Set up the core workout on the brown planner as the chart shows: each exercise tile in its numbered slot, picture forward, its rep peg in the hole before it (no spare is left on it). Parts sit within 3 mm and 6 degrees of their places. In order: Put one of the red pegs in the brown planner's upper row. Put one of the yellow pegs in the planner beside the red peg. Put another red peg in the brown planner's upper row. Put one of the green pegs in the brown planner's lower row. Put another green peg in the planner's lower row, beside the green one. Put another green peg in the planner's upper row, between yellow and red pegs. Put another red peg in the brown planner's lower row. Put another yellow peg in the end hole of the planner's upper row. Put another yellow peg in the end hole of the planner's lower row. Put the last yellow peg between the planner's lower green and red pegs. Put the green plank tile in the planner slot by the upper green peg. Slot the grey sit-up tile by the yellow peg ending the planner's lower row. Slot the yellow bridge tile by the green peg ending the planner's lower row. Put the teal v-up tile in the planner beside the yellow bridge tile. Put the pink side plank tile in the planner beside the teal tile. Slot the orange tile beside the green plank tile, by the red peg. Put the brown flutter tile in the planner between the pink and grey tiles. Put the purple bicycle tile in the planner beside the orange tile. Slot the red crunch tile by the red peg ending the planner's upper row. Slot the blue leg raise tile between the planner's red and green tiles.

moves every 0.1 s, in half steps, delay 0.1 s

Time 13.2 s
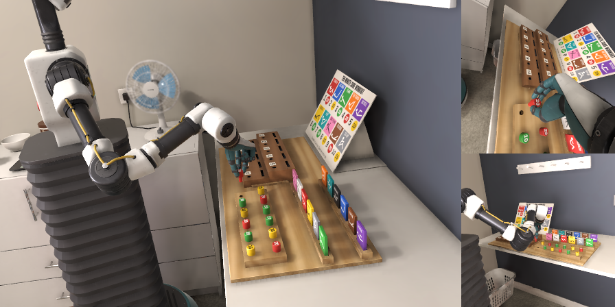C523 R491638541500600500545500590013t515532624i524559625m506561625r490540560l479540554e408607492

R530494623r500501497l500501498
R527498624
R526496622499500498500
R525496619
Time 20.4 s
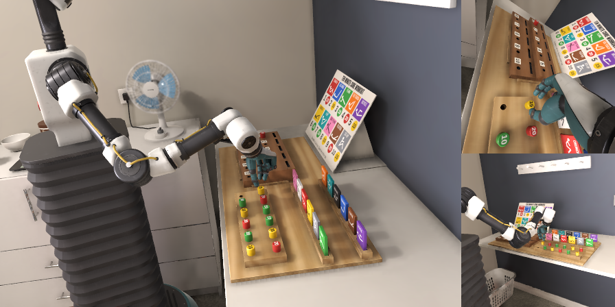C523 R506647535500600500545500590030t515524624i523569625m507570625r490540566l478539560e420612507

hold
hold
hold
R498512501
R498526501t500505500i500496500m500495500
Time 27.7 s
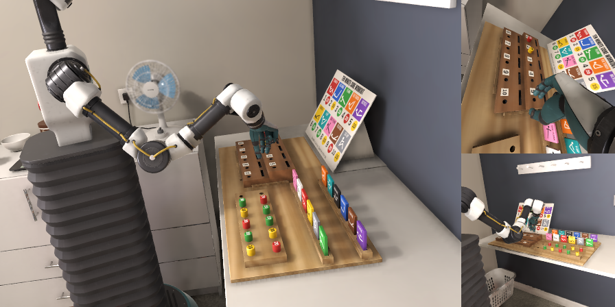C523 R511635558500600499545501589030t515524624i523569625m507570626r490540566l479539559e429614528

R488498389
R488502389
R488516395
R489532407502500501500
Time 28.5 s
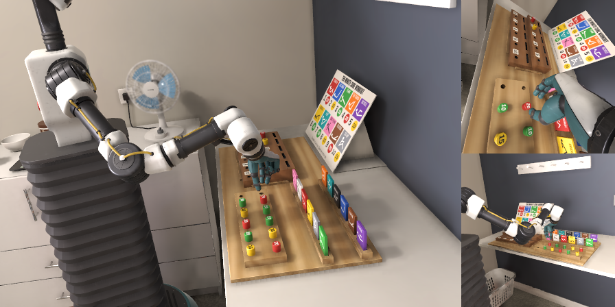C523 R507644520500600500545500590030t515524624i523569625m507570626r490540566l479539559e420605499

R497510503
R498504501
hold
hold
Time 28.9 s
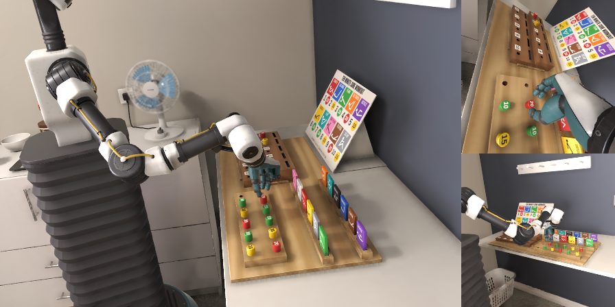C523 R507648520500600500545500590030t515524624i523569625m507570626r490540566l479539559e420606500

hold
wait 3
R499496504
hold
hold
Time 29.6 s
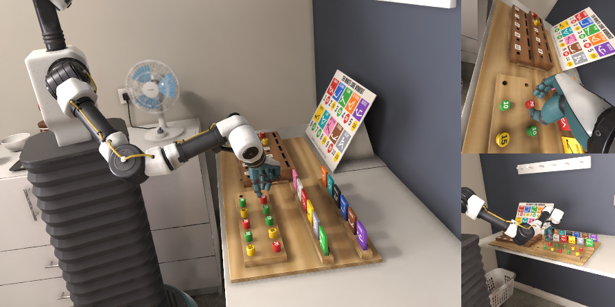C523 R507648520500600500545500590030t515524624i523569625m507570626r490540566l479539559e420606500

hold
R496512501
R496526501t500504500i500496500m500494500
R498530501
R499522502t500504500i500496500m500494500
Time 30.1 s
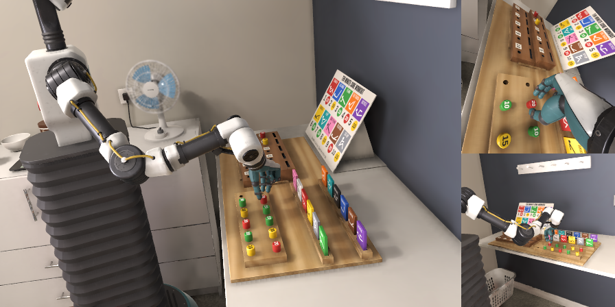C523 R507651520500600500545500590029t515525624i523568625m507569626r490540566l479539559e420607501

Rt500504500i500496500m499494500
Rt499504500i500496500m500494500
Rt499504500i500496500m500494499
Rt499499500i500496500m500499499
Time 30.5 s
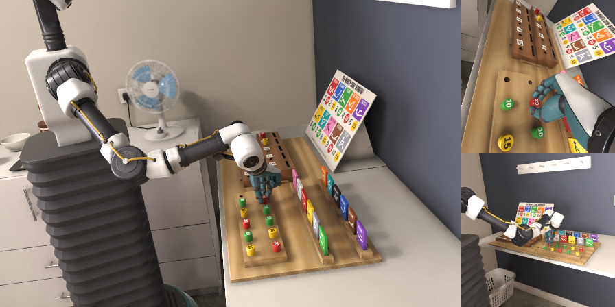C523 R507654520500600500545500590017t515530624i523563625m506561626r490540566l479539559e420608502

Ri500495500
R498494501i500495500
R498476501t500505499i500500499m500498500
R498452501t501511498i500499499m500496499r500500498l500501499
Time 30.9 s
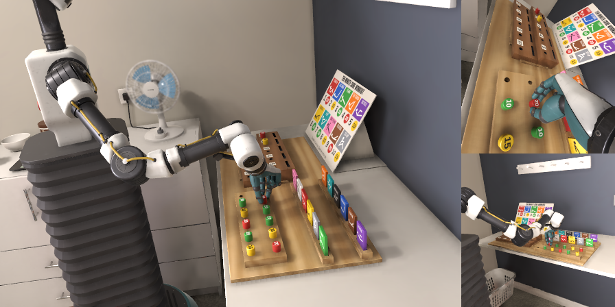C523 R507654520500600500545500590017t515528625i524559626m506560625r490540566l479539559e420608502

R498428506501500498500t502514497i499498499m500494498r500500497l501500497
R500416515t501509498m500495498
R503434547i499496499r500500497l501500497
R512462582r500500497
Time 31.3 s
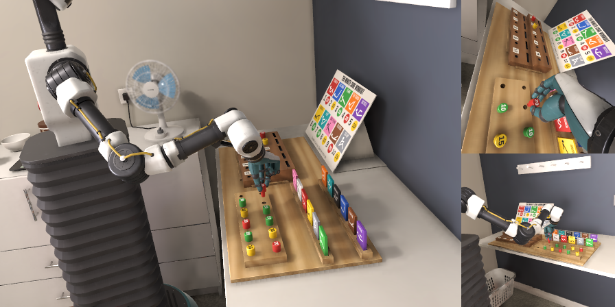C523 R508642521501600500545500590014t516531624i523560626m507560626r490540563l479539557e420604499

R517486611498500499500i500495498l500500498
R519494618r500500497l500500498
R518496619
R517496615i499497499r500501497l500501498
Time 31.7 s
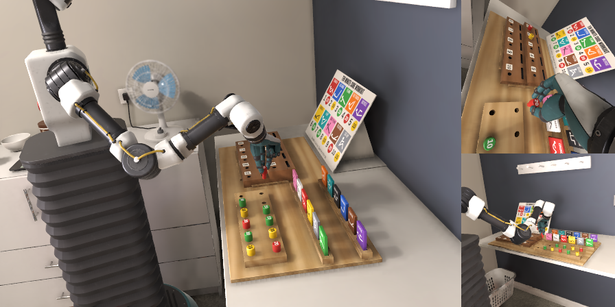C523 R511637541501600499545500589014t515531625i524559625m507560626r490540560l479539555e426610514

R516496613499500498500
R515498615
R517496617r500501499l500501499
R516496613499498498500
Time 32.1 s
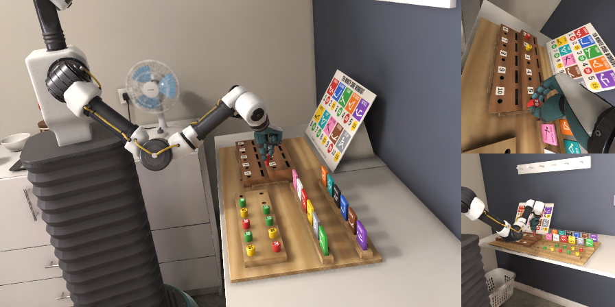C523 R515637564501600499545500589014t515531625i524560625m507560626r490541558l479540553e431614536

R513498593
R508500567r500501499l500501499
R503506534
R499512510
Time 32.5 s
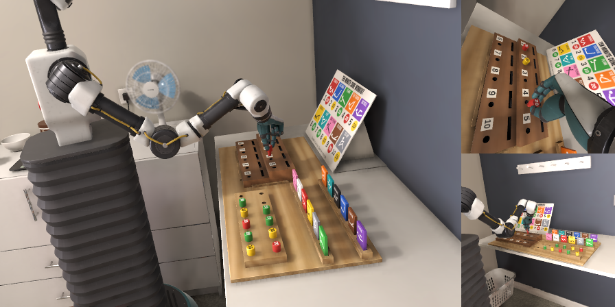C523 R518638583502600498544501590014t515531625i524560625m507560626r490541557l478541552e434612553

R498512501
hold
hold
hold
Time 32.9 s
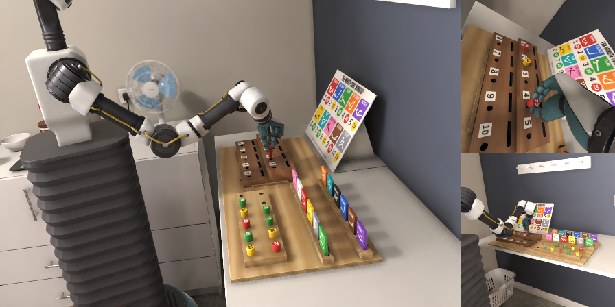C523 R519640584502600498544501590014t515531625i524560625m507560626r490542556l478542551e434612554

R498500501499502498500
R498502501497502495500
R498510501
R498514501m499494497r499501500
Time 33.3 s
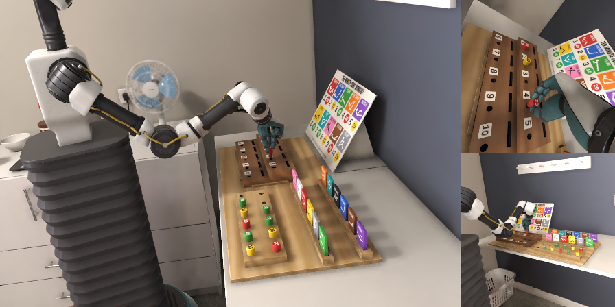C523 R519641584503600497545501589014t515531625i524560625m507560626r490542556l478542551e433613554

hold
R498502501
hold
hold
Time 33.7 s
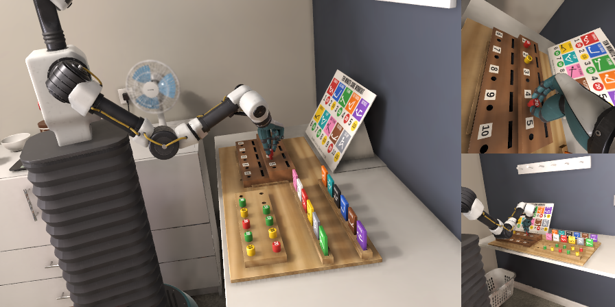C523 R519643584504600497545501589014t515531625i524560625m506559625r490543556l478542551e432613554

hold
R498506501
R498514501t500506498i500498499m500496498
R496516501t500502500i500499500m500499500
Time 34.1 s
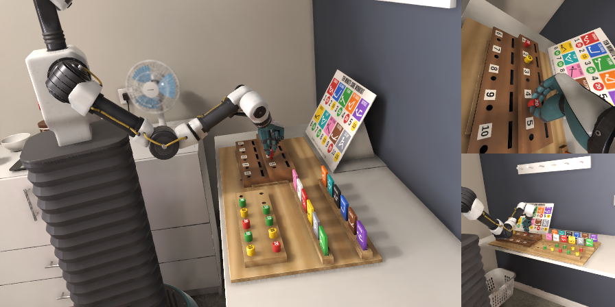C523 R519644584504600497545501589014t515531625i524560625m506559625r489543556l478542551e432613554

R498506501t500499500i500501500m500501500
R498500501t500497500i500503500m500503500
R498492501t500495500i500505500m500505500
R496474501t500493500i500508500m500509500r500500502l501498502
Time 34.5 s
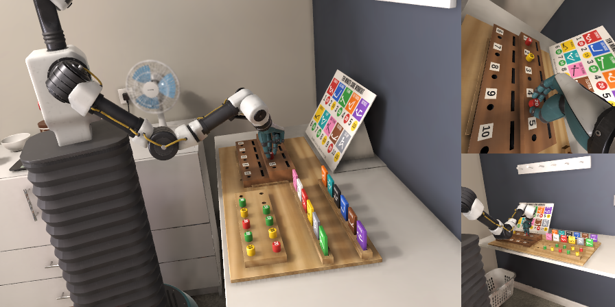C523 R519646584504600497545501589019t515528625i524562625m506562625r489543556l478542551e432614554

R495456496t500496500m500507500r500498506l500499503
R484448468t500499500r500499505l501498506
R470454437r500499502l500500504
R459468409499500502500r500500502l500500502
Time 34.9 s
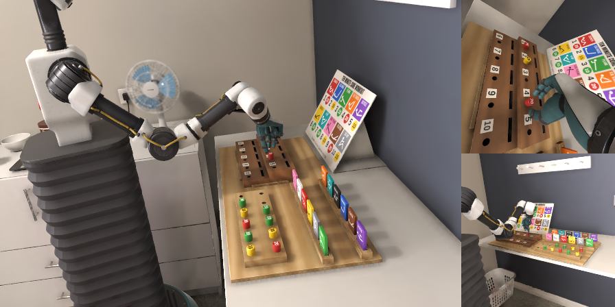C523 R517639580505600497545501589031t515523625i524569625m506569625r490541562l478540556e432614552

R454478398501500502500l500500502
R452488391r500500502
R451492393503500503500r500500502
R453496395r500500502l501500501
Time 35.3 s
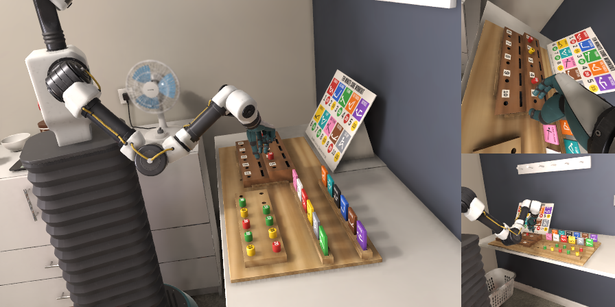C523 R508635559504600498545500589030t515524625i524569625m506570625r490541563l478540558e427617531

R453498395501500504500
R451504395501500504500
R451508395r500499501l500499501
R452518397503500503500
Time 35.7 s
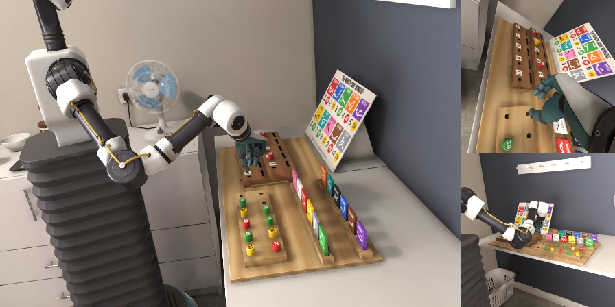C523 R499636538502600499545501589030t515524625i524569625m506570625r490541565l479540559e416611502

R456528405
R470538431
R482544460
R494536486
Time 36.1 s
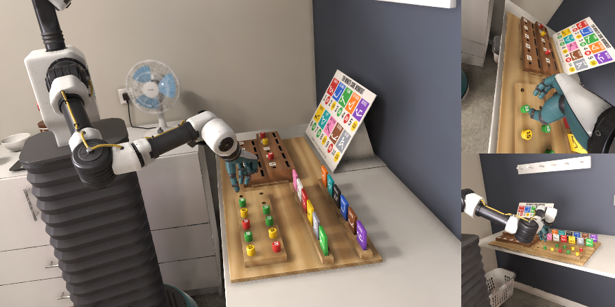C523 R491643521501600500545500589030t515524625i524569625m506570625r490540566l478539560e405593480

R499526498
R499512502
R499504502
R498500501
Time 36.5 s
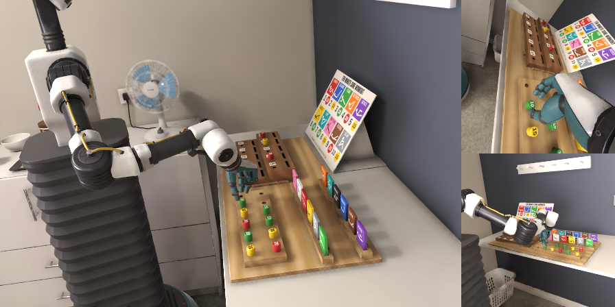C523 R491648519501600500545500589030t515524625i524569625m506570625r490540566l478539560e404595481

hold
hold
R499496502
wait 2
R499512502
R501526502499500502500t500506500i500496500m500495500
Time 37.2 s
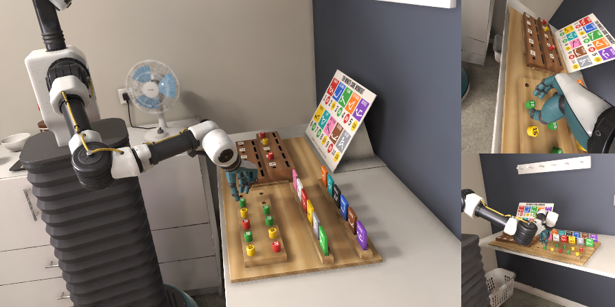C523 R491648519501600500545500589030t515524625i524569625m506570625r490540566l478539560e404596481

R499530502
R499522504t500506500i500496500m500495500
R498512501t500505500i500496500m500495500
Rt500505500i500496500m500495500
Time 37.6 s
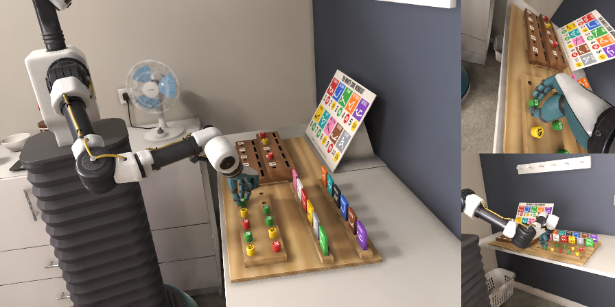C523 R491654519500600500545500589021t515529625i524565625m506565625r490540566l478539560e404601484

Rt499505500i500496500m500495500
Rt499500499i500496500m500500499
Ri500495500
R499494502t500506499i499500500m500497499
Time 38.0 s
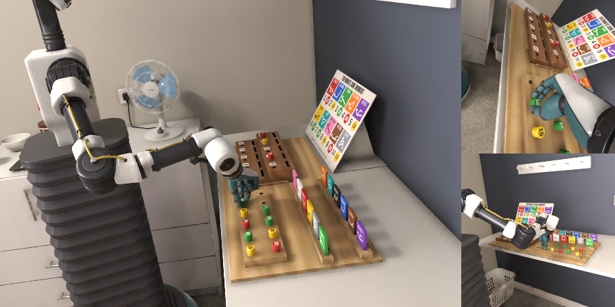C523 R491654519500600500545500589016t515531625i524561625m506562626r490540566l478539560e404601484

R499476502t501511498i499499499m500495499r500500499l501501499
R499456502t502513497i499498499m500494499r500500497l501501497
R499442502t501511497
R497444503i499496498m500493497r500500497l501500497
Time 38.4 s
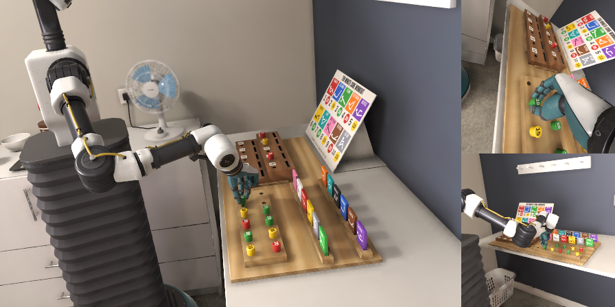C523 R491650519500600500545500589014t515533625i524561625m506563626r490540565l479539558e404598483

R497462503i499495498r500500497l501500498
Rl500500498
R499496502r500500497l500500498
hold
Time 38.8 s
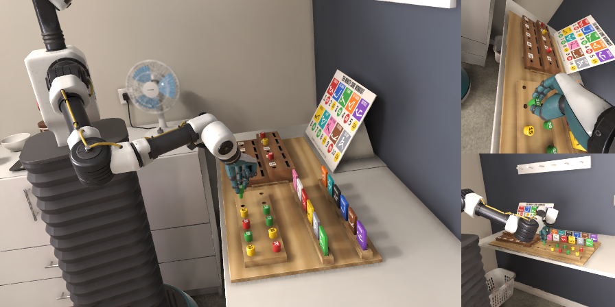C523 R491643519500600500545500589014t516533625i524561625m506562626r490540561l479540555e405592479

Rr500501497l500501498
hold
hold
R499498502r500501499l500501499
hold
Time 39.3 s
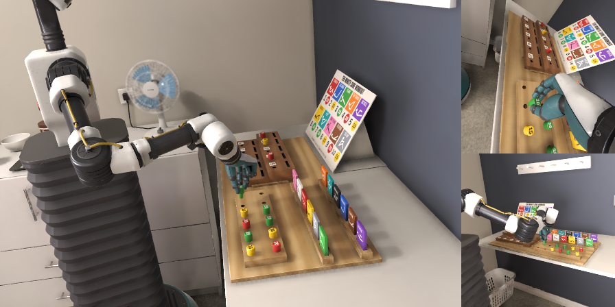C523 R491643519500600500545500589014t516533625i524561625m506562626r490541558l478541553e405592479

hold
R499496502t499509497r500501499
hold
hold
B498500505
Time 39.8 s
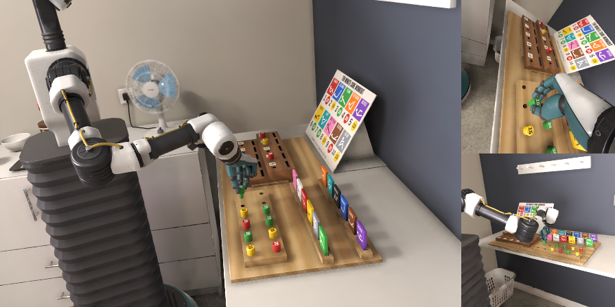C523 R491643519500600500545500589014t515533625i524561625m506562626r490542557l478541552e405592479

B492497519
B484492538
B479489550
B478488553
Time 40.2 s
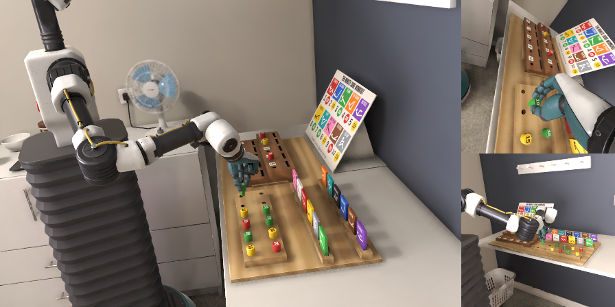C523 R493643525500600500540501592014t515533625i524560625m506562626r490542557l478541552e408592480

B482490544
B490494526
hold
hold
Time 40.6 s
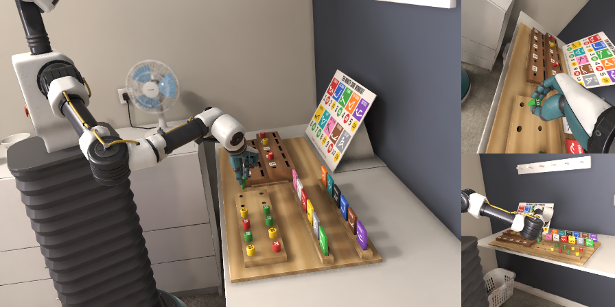C523 R493643534500600500529500596014t515533625i524560625m506562626r490542557l478541552e415592481

hold
hold
hold
hold
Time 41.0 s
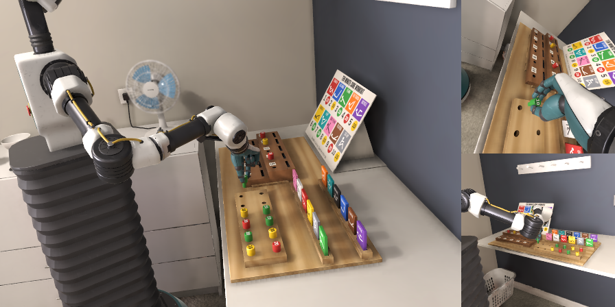C523 R494643536500600499528501596014t515533625i524560625m506562626r490542557l478541552e416592481

hold
hold
hold
R498488520
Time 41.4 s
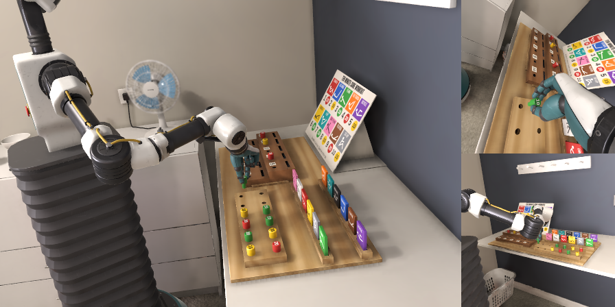C523 R493643535500600500529500596014t515533625i524560625m506562626r490542557l478541552e416592481

R499480541500502500500
R498480574500504500500
R497484599499504498500
R497488615499506498500t501511497i500497499
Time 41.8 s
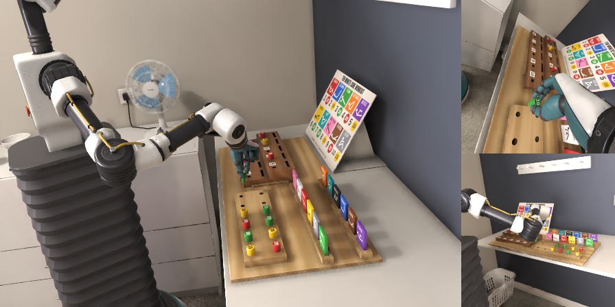C523 R494641542500600500530500595014t515533625i524560625m506562626r490542557l478541552e417598486

R498490618
R498492618500506500500r500501499l500500499
R497494613500506500500
R497496613499506498500t500512497i499496499m499493498
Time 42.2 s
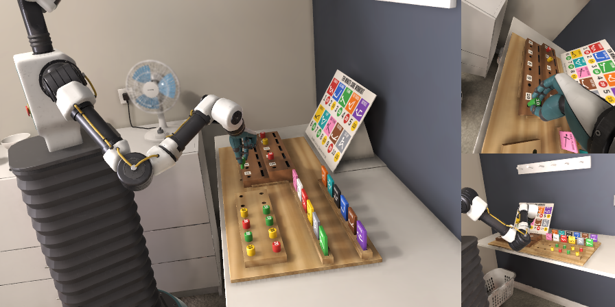C523 R493639566500600500533500594014t515533625i524560625m506562626r490542556l478541552e419617511

R497498615499506498500
R496498617t500513497i499495499m499492497
R495496615498504499500
R497496615499506498500
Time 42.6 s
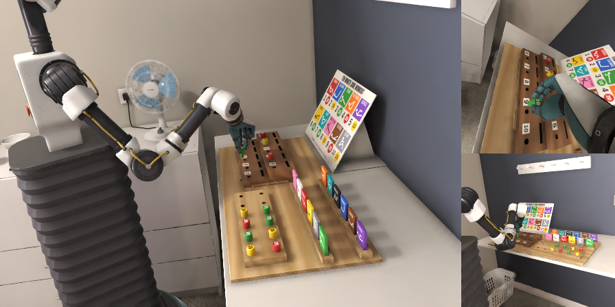C523 R493639589501600499537500593013t515533625i524561625m506562626r490543556l478541551e419624541

R497498615499506498500i499495498
R495500613501506498500
R495500613501506498500
R495502613501506498500
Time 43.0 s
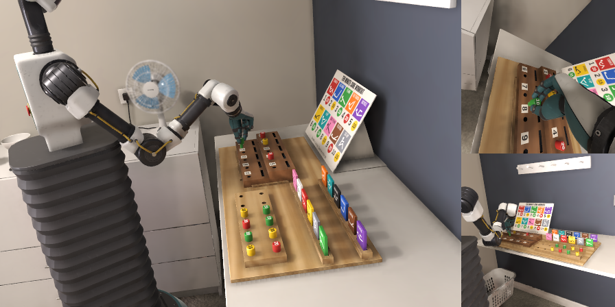C523 R493639612501600499540501591013t515533625i524560625m505562626r490543556l478541551e417621567

R496506609499506498500
R496514586
R496520559
R497522526501502498500
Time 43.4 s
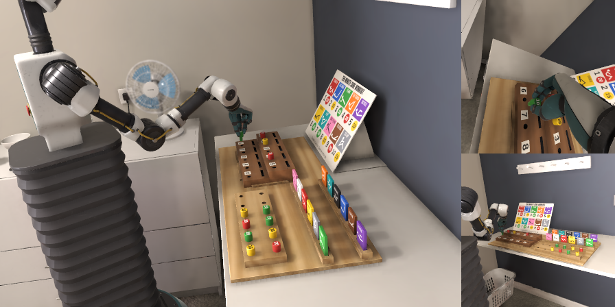C523 R493641633501600498544501590013t515533625i524560625m505562626r490543556l478541551e414614583

R498518508t500511496i499496499m501493497
R498510499t500509497i499497499m501494498
R498504499
Rl501500500
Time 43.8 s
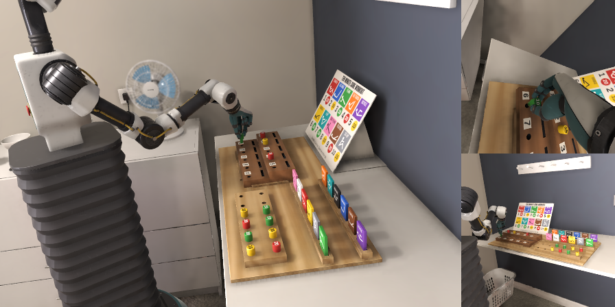C523 R493646637502600498545501590013t515533625i524560625m506562626r490543556l478541551e413614584

hold
hold
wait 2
R496496499
hold
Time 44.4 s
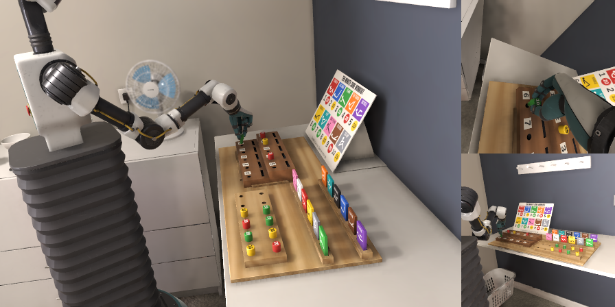C523 R493646637502600498545501590014t515533625i524561625m507562626r490543556l478542551e413614584

R496496499
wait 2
R496500501498500493500
R496502501496500491500
R496504501496500493500
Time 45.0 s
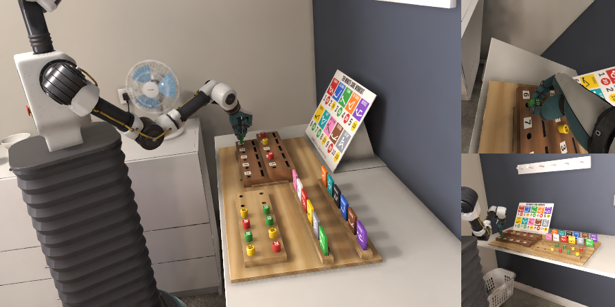C523 R493646636504600498545500589014t515533625i524561625m507562626r490543556l478542551e412615584

R498506499
R498514501
R498516501
R498510499
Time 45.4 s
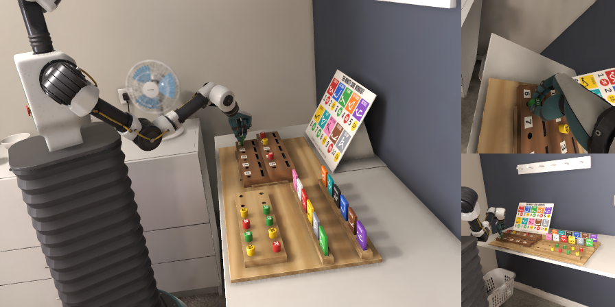C523 R493648636507600496545501590014t515533625i524561625m507562626r490543556l478542551e411615584

R496502499501500498500
hold
Ri500497499m499493497r500500501
hold
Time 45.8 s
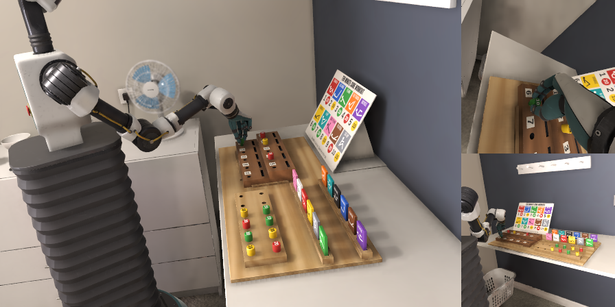C523 R493650636507600496545500589014t515533625i524561625m507562626r490543556l478542551e410616584

R498500501
R498510501
R498514501t500505499i500499500m500497499
R498510499t499500500i499500500m501500500
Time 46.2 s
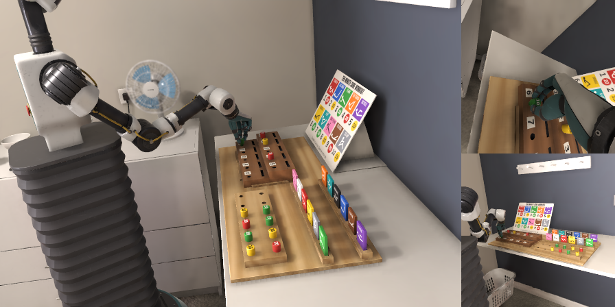C523 R493651636507600496545500589013t515533625i524560625m506562626r490543557l478541551e410616584

R498504499t500498500i500502500m500502500
Rt500496500i500504500m500504500
R498486501t500491499i500509500m500508499r500499502l500499501
R498462501r500498503l501497503
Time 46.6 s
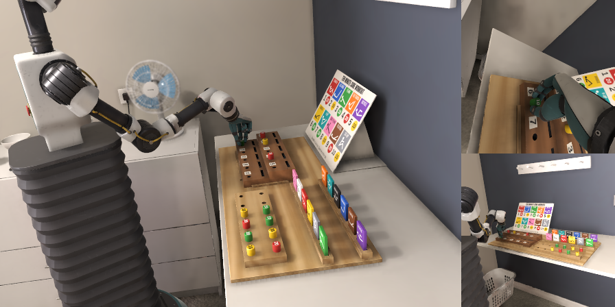C523 R493653636507600496545500589018t515531625i524563625m506564626r490543557l478541551e410617584

R499436487t500495499i500504500m500503499r500497504l500498505
R502422463t500499500r500497504
R507430431499500502500t500501500m500499500r500499505l500500502
R508454405r500501504l501500502
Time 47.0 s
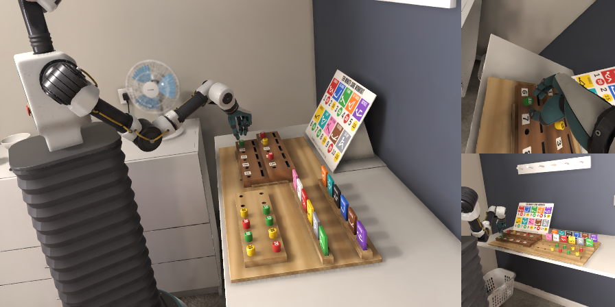C523 R494643633508600496545500589032t515523624i524569625m506570625r490540561l478539555e411616583

R512480385501500502500r500501503
R513492379501500502500l500500502
R513496381r500500501l500500502
R512496385501500504500
